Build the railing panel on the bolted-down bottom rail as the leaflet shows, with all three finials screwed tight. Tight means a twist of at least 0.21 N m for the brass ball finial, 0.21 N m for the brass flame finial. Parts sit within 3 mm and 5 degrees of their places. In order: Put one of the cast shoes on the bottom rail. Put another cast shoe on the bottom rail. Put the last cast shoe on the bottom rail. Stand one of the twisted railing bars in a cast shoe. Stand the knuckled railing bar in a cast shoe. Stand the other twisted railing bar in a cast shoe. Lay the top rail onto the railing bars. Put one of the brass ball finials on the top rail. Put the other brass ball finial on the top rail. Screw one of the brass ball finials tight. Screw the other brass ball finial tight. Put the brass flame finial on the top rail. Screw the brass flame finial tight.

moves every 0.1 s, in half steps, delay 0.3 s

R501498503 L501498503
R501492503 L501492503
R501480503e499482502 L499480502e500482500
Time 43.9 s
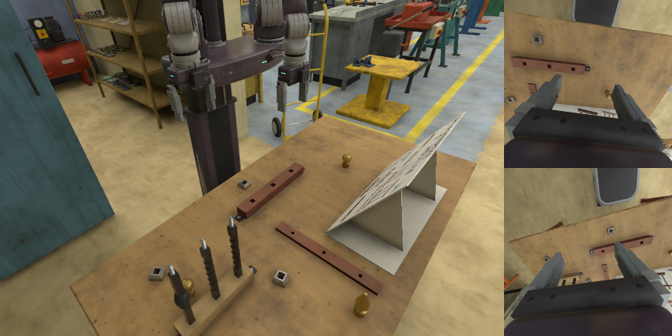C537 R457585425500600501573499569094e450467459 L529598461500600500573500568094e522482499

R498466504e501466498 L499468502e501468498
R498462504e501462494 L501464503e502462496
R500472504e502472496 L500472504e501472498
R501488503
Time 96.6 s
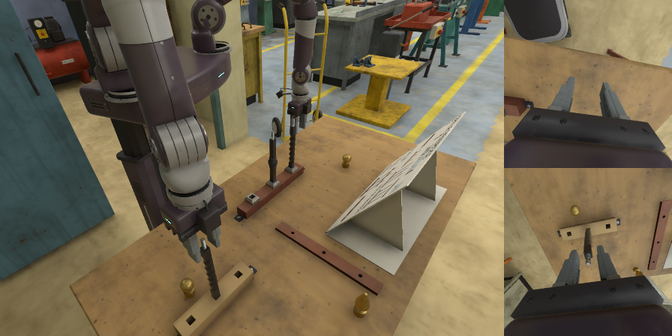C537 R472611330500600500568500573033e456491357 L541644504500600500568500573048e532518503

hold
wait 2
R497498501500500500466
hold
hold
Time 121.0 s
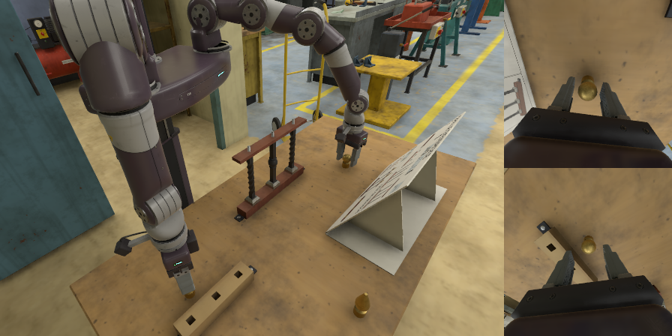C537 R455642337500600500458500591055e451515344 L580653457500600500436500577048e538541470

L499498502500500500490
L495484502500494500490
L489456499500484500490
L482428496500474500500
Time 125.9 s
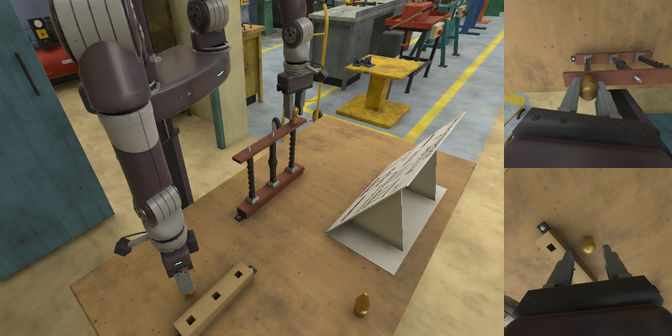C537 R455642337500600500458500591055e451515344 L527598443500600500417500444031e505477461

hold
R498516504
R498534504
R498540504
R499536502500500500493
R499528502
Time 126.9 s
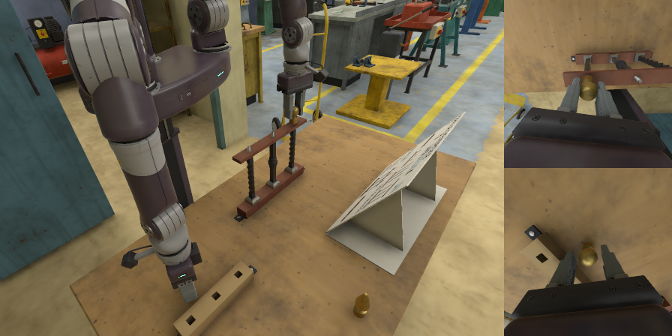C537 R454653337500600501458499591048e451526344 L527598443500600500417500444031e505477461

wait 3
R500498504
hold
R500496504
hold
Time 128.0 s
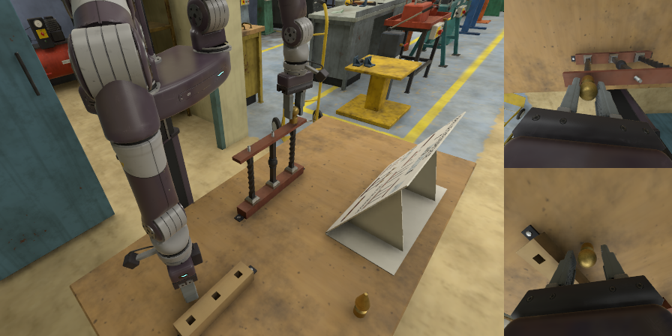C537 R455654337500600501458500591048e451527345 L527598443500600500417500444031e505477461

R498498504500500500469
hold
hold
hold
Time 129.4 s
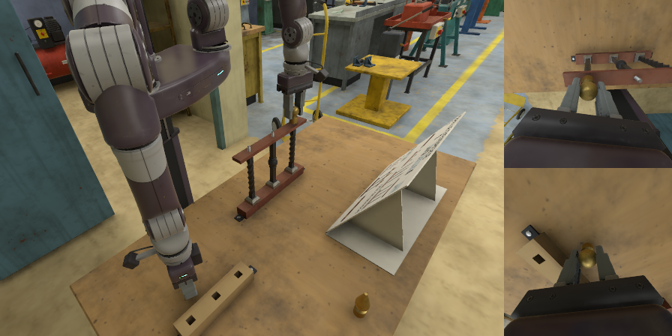C537 R455653338500600501456500590031e454524340 L527598443500600500417500444031e505477461

R526420561502434501500
R531424566500432500500
R534426569500430500500
R535428572502430501500
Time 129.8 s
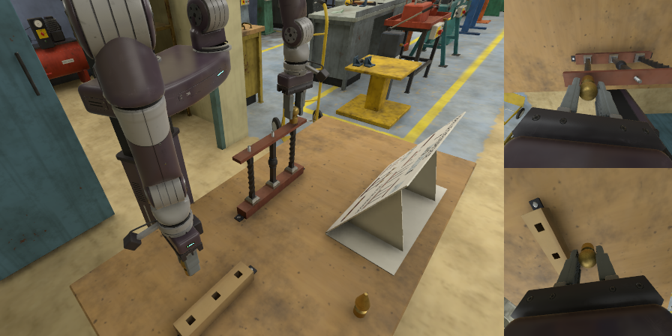C537 R458636347500600500426500567031e459507348 L527598443500600500417500444031e505477461

R536428573502430501500
R539428572501430498500
R539430572501430498500
R536430573502430501500
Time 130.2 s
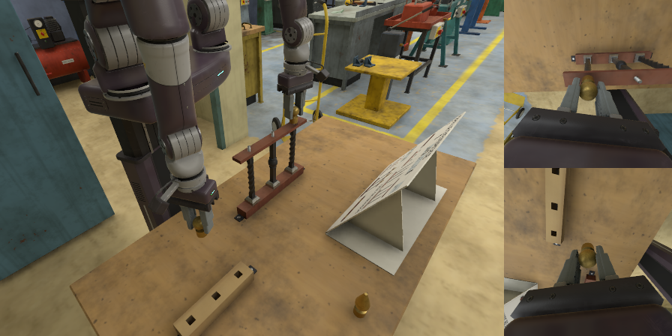C537 R465620361500600499402500521031e467491364 L527598443500600500417500444031e505477461

R536432573502430501500
R538434573500430500500e484446585
R539440576500430500500e481454582
R541444581500430500500e483462574
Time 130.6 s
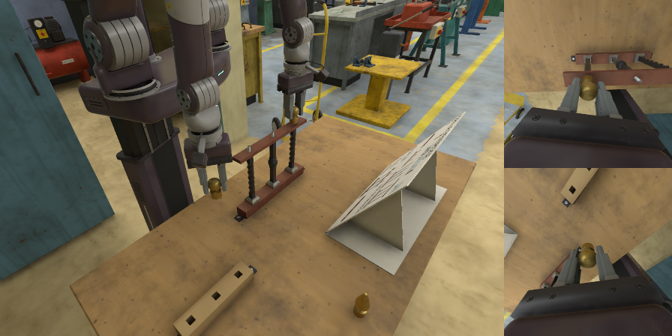C537 R474605377500600500405500469031e467476383 L527598443500600500417500443031e505477461

R547446584502432501500
R547452582502434501500
R542462571502444501500
R532472555503458499500
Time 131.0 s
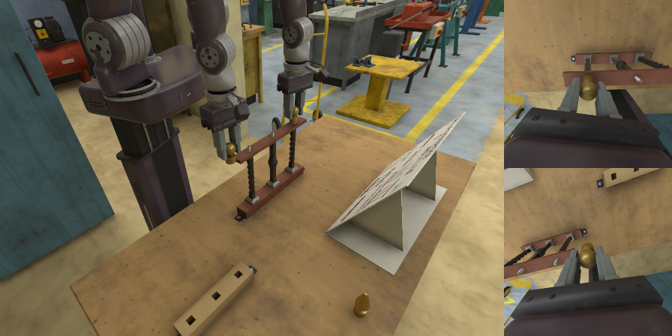C537 R483592393500600499434499425031e463467400 L527598443500600500418500443031e505477461

R519484531503476499500
R506494512
hold
hold
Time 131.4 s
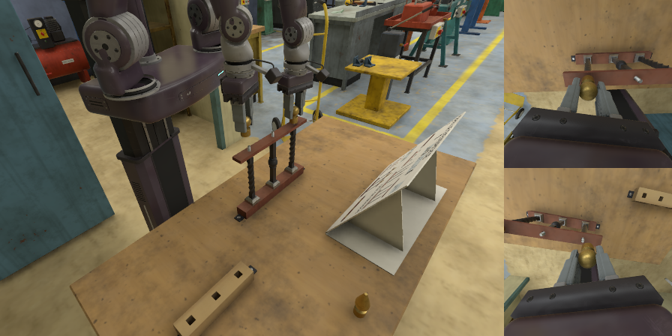C537 R491585406500600500466500406031e461464407 L527598444500600500418500443031e505477461

hold
hold
hold
R498498499
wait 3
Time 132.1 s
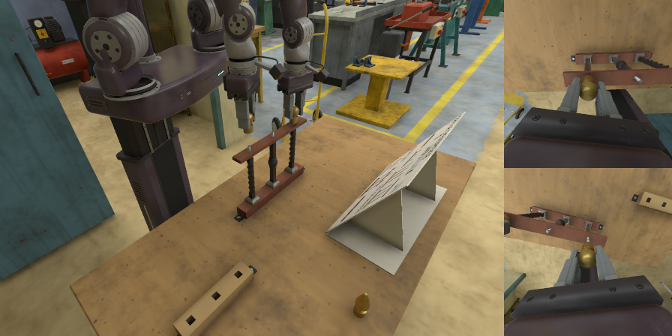C537 R491585406500600500468500405031e461465407 L527598443500600500418500443031e505477461

R496520503
R496540505
R498540504
R499528502
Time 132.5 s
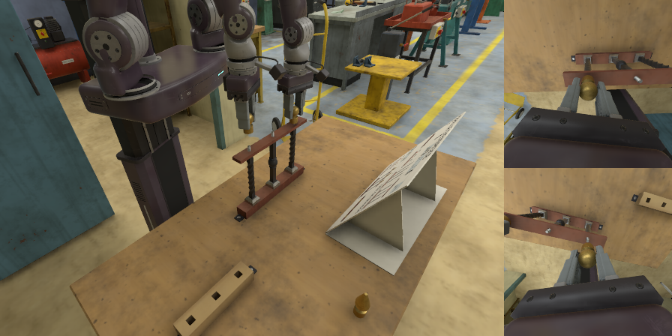C537 R491587406500600500468500405031e463466407 L527598443500600500418500443031e505477461

R497512501
hold
R497498501
hold
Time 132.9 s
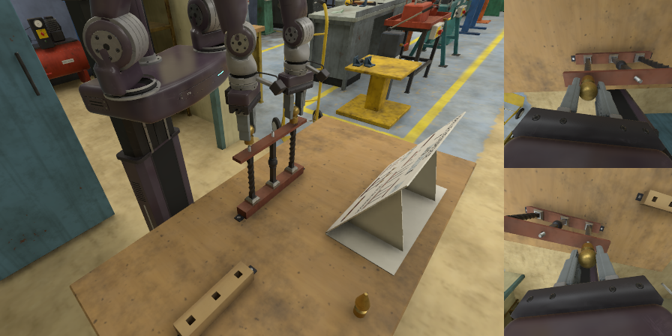C537 R491594407500600500468500405031e469470407 L527598443500600500418500443031e505477461

hold
R497502501
R497506501
R499506502
R499506502
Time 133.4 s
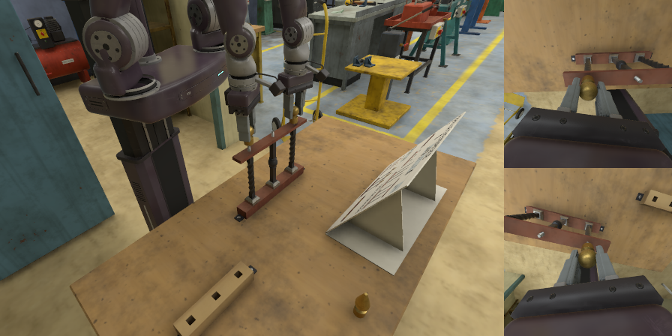C537 R491594407500600500468500405031e469471407 L527598443500600500417500444031e505477461

R497506501
R497506501
R497506501
R497508501
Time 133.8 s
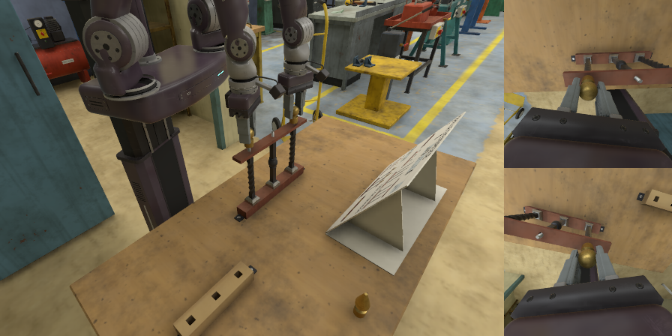C537 R491596407500600500468500405031e471472407 L527598443500600500417500444031e505477461

R497508501
R499506502
R497496501 L497498501500500500500
R497496501
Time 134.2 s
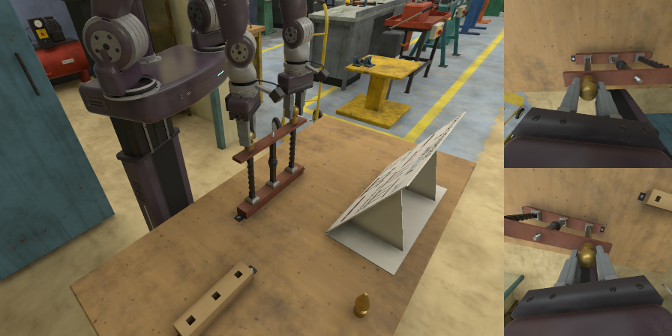C537 R491598406500600500468500405031e472474407 L527598443500600500417500444031e505477461

hold
hold
hold
hold
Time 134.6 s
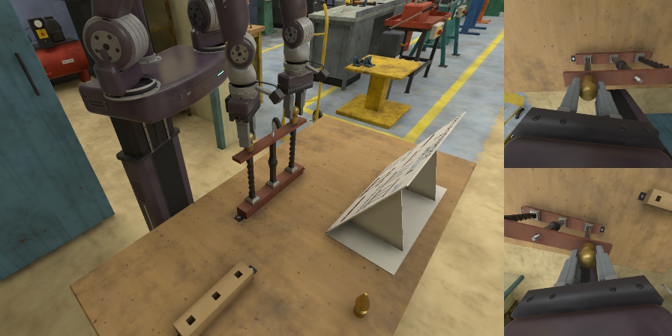C537 R491598406500600500468500405031e472474407 L527598443500600500418500443031e505477461

R499496502500546500500 L497498501500546500500
R499496502500592500500 L499498502500592500500
R499496502501606498500 L499498502500606500500
R497496501501606498500 L497498501500606500500
R497496501501608498500 L497498501500608500500
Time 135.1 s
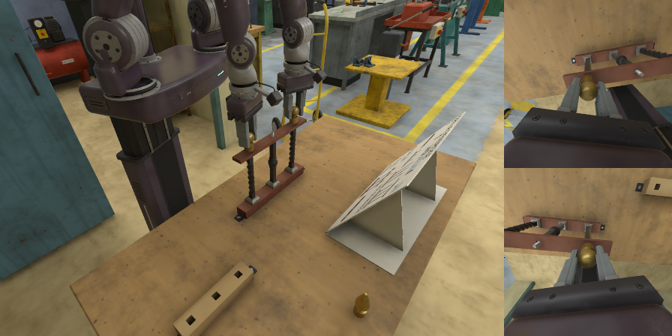C537 R491598406500600500437500422031e472474407 L527598443500600500403500475031e505477461

R497496501501608498500 L497498501500608500500
R497496501503606499500 L497498501500606500500
R497496501503608499500 L499498502499606502500
R499496502500608500500 L499498502499608502500
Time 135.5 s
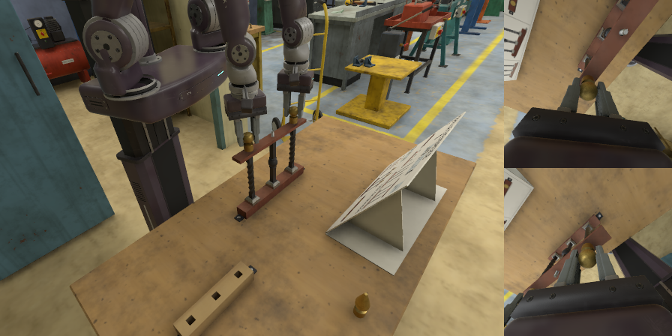C537 R491598407500600500400500492031e472474407 L527598443500600500415500553031e505477461

R499496502500608500500 L497498501500608500500
R497496501503608499500 L497498501500606500500
R497496501503608499500 L497498501500606500500
R496498503502608501500 L497498501500608500500
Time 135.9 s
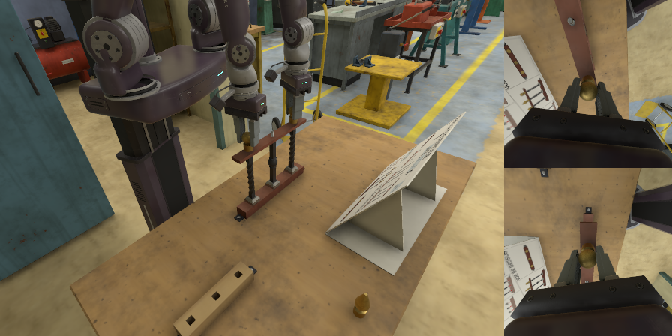C537 R491599407500600500426500568031e473474407 L527598443500600500481500598031e505477461

R496498503502608501500 L497498501500608500500
R496498503502608501500 L496498503500608500500
R496498503502608501500 L496498503500608500500
R496498503502608501500 L497498501499608502500
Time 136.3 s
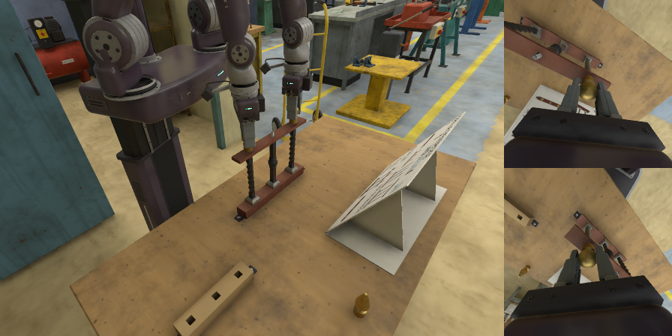C537 R491599406501600500500500600031e473474407 L527598443500600500559500581031e504477461

R496496503503608499500 L499498502500606500500
R498496504503608499500 L496498503500606500500
R498496504503608499500e496502498 L497498501500608500500
R499496502503608499500 L497498501500608500500
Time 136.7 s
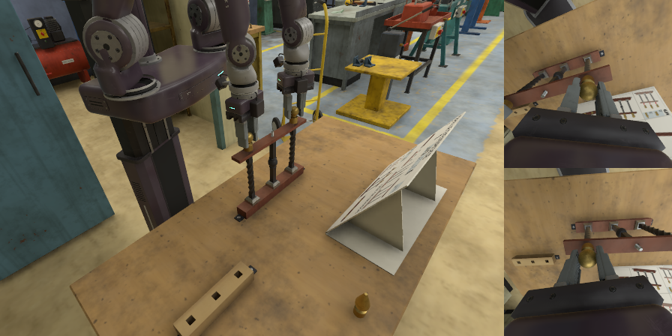C537 R491599406500600499574500568031e473474407 L527598443500600500599500511031e504477461

R499496502503608499500 L497498501500606500500
R499496502501608498500 L496498503500608500500
R498496504501606498500 L496498503500608500500
R499496502501606498500 L499498502500606500500e506500496
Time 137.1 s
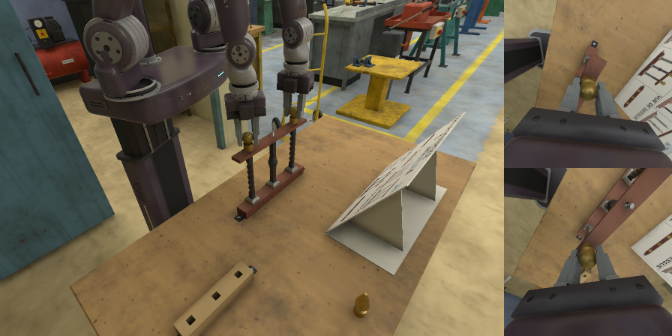C537 R491599406500600500600500502031e473474407 L527598443500600499582500443031e504477462

R499498502501608498500e496502500 L499498502502606501500e507500494
R499496502503608499500 L499498502502608501500
R499496502501600498500 L496498503500600500500
R499496502500562500500 L496498503500562500500
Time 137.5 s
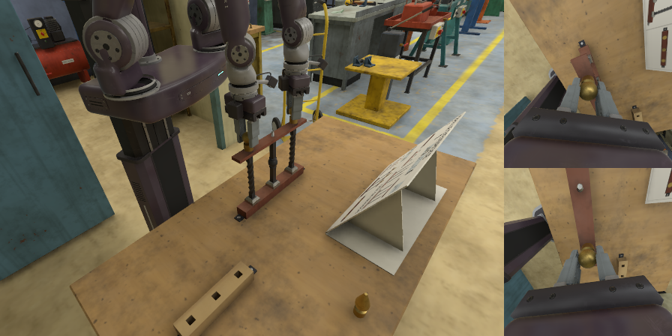C537 R491599406500600500562500421031e473474407 L527598443500600500505500400031e505477461

R499496502500520500500 L499498502500522500500
hold
hold
R497498501500454500510 L497498501500454500510
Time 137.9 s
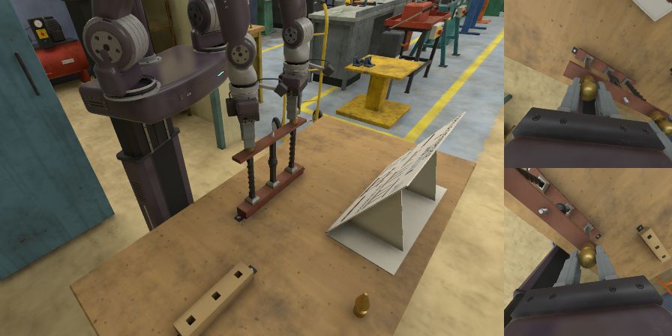C537 R491599406500600500519500402031e473474407 L527598443500600499458499409031e505477461

R497498501498408499507 L497498501500408500508
R497498501498392499500 L497498501502392501500
R499498502500392500500 L499498502502390501500
R499500502500392500500 L500500500500390500500
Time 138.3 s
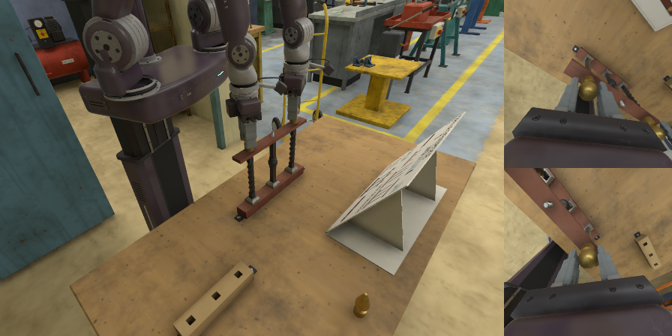C537 R491599406500600500541500409040e473474407 L527598443500600499480499402041e505477461

R500500500498392499500 L500500500500392500500
R500498500498392499500 L498498499502392501500
R499498502499390502500 L497498501502392501500
R497498501499390502500 L497498501502392501500
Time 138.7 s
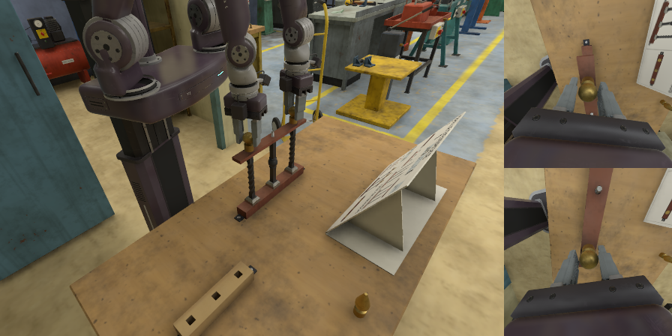C537 R492599407501600500598499479038e473474407 L528598443500600499567500426039e505478461

R498498499498392499500 L497498501500390500500
R498498499498392499500 L497498501501390498500
R499500502500390500500 L497498501502392501500
R499500502499392502500 L500498500500392500500
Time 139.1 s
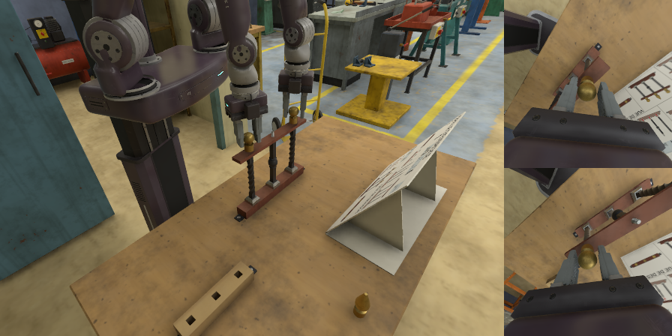C537 R492599406500600500581500558038e473474407 L528598443500600499600500500039e505477461

R497498501497392501500 L500498500500392500500
R497498501498392499500 L497498501500392500500
R497498501500392500500 L497498501500392500500
R497498501500390500500 L497498501500390500500
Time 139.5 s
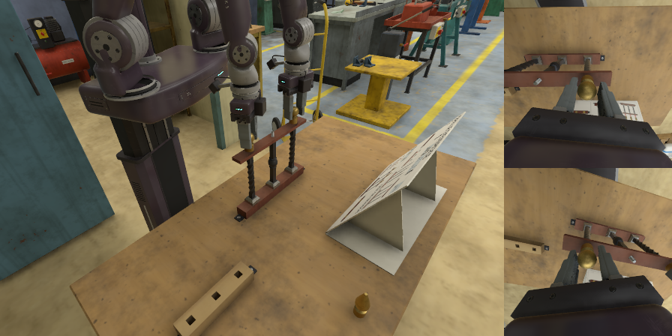C537 R492599407500600500511500599038e473474407 L528598443500600500567500574039e505478461

R498498499498392499500 L497498501500392500500
R500498500498392499500 L497498501500392500500
R499500502498392499500 L497498501500392500500
R497500501498392499500 L500498500500392500500
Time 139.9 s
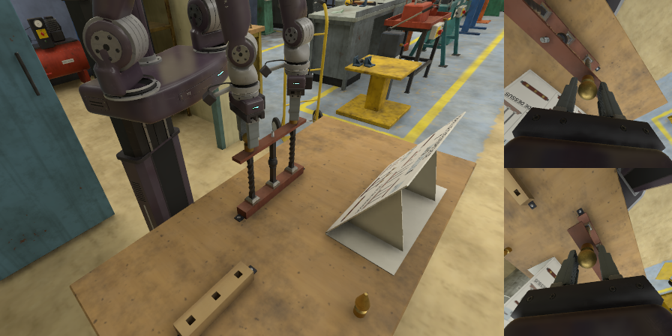C537 R492599406500600500434500575038e473474407 L528598443500600500491500600039e505477461

R497498501498390499500 L500498500500390500500
R498498499498390499500 L497500501500392500500
R497498501499392502500 L497500501500392500500
R497498501499392502500 L497498501502392501500
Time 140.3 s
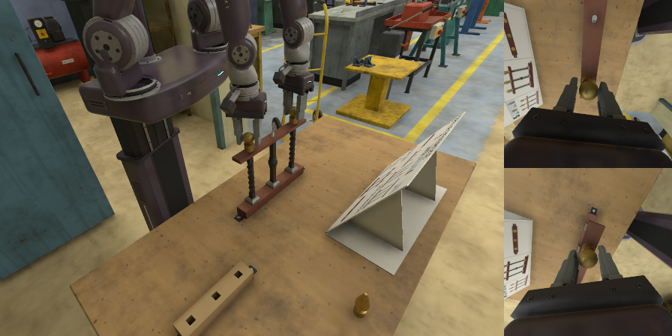C537 R492599407501600500400501502038e473474407 L528598443500600500420500560039e505478461

R499498502498392499500 L497498501502392501500
R497500501498392499500 L497498501500390500500
R497500501500398500500e494502499 L497498501500398500500e500500500
R497498501500438500500 L499498502500438500500
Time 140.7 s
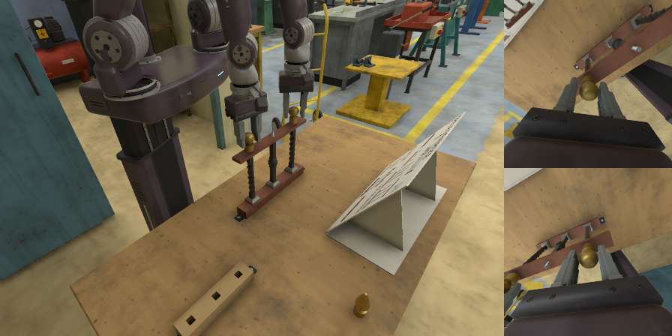C537 R492599407500600500431500427038e474474407 L528598443499600500402499481039e505478461

R498498499500480500500 L497498501501480498500
R498498499500496500500 L498498499
R499498502500500500462 L498500499500500500461
hold
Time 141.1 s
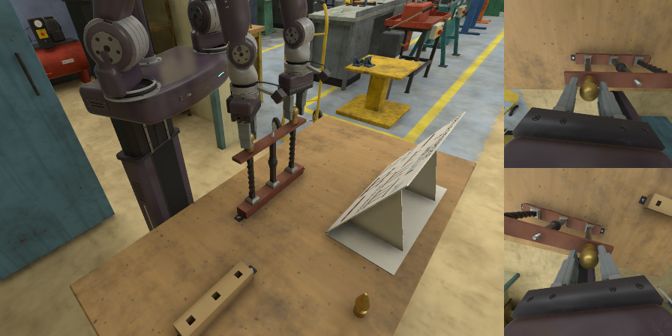C537 R492599407500600500473500404038e473474407 L528598443500600500422500437039e505477461

L499498502
hold
hold
hold
